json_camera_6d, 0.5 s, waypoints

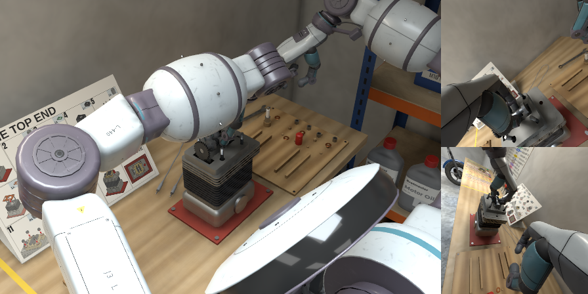R 188 -158 1326, 1 76 65, -99 10 -11, 13, tips 24 34 133, 26 82 135, 9 54 93. L -3 -23 1178, -8 83 55, 73 43 -54, 11, tips 22 -45 152, 29 -75 154, 6 -77 154. Base. Camera 1786, -1 -76 -65
{"right": {"position": [0.188, -0.158, 1.326], "rotation": [0.151, 0.646, -0.748, -0.988, 0.104, -0.111], "gripper": 0.013, "thumb": [0.024, 0.034, 0.133], "index": [0.026, 0.082, 0.135], "middle": [0.009, 0.054, 0.093]}, "left": {"position": [-0.003, -0.023, 1.178], "rotation": [0.682, -0.356, 0.639, 0.726, 0.431, -0.536], "gripper": 0.011, "thumb": [0.022, -0.045, 0.152], "index": [0.029, -0.075, 0.154], "middle": [0.006, -0.077, 0.154]}, "base": [0.000, 0.000, 0.000]}

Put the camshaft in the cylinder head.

{"right": {"position": [0.188, -0.158, 1.326], "rotation": [0.151, 0.646, -0.748, -0.988, 0.104, -0.111], "gripper": 0.014, "thumb": [0.024, 0.034, 0.133], "index": [0.026, 0.083, 0.135], "middle": [0.009, 0.054, 0.093]}, "left": {"position": [-0.003, -0.021, 1.179], "rotation": [0.682, -0.355, 0.639, 0.726, 0.431, -0.536], "gripper": 0.000, "thumb": [0.025, -0.069, 0.142], "index": [0.029, -0.057, 0.147], "middle": [0.006, -0.069, 0.150]}, "base": [0.000, 0.000, 0.000]}
